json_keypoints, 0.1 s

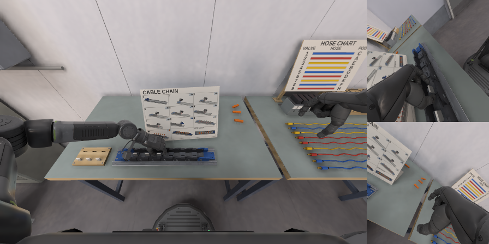R 328 -404 337, 0 0 -100, 100 0 0, 50, tips 15 3 124, 15 91 125, 7 44 74, -10 40 66, -22 39 59. L 378 126 39, 3 0 -100, -3 100 0, 20, tips 16 -23 124, 15 -70 125, 7 -46 66, -10 -42 58, -22 -41 54. Base. Head 0 48. Camera 69 -1 627, 67 0 -74, 0 -100 0
{"right": {"points": [327.7, -403.7, 456.6, 292.8, -403.8, 336.6, 362.4, -403.8, 336.6], "thumb": [14.9, 2.8, 124.4], "index": [15.3, 90.8, 125.5], "middle": [6.6, 44.0, 74.1], "ring": [-9.7, 40.2, 65.7], "little": [-21.5, 39.3, 59.5]}, "left": {"points": [373.7, 125.2, 159.3, 377.0, 145.5, 39.4, 378.1, 105.6, 39.3], "thumb": [15.6, -22.7, 124.0], "index": [15.4, -69.8, 125.3], "middle": [6.8, -45.6, 66.3], "ring": [-9.9, -41.5, 58.5], "little": [-22.2, -41.5, 53.7]}, "base": [0.0, 0.0, 0.000], "head": [-0.001, 0.837]}

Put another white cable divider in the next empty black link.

{"right": {"points": [327.8, -403.8, 456.5, 293.0, -404.0, 336.5, 362.6, -404.0, 336.5], "thumb": [15.0, 2.9, 124.4], "index": [15.3, 91.3, 125.4], "middle": [6.6, 44.0, 74.2], "ring": [-9.8, 39.5, 65.1], "little": [-21.4, 38.9, 59.8]}, "left": {"points": [373.8, 125.3, 159.2, 377.1, 145.6, 39.3, 378.2, 105.5, 39.3], "thumb": [15.8, -22.1, 124.0], "index": [15.5, -70.7, 125.2], "middle": [6.0, -43.5, 72.5], "ring": [-9.9, -38.5, 62.5], "little": [-21.2, -39.4, 58.2]}, "head": [0.001, 0.837]}
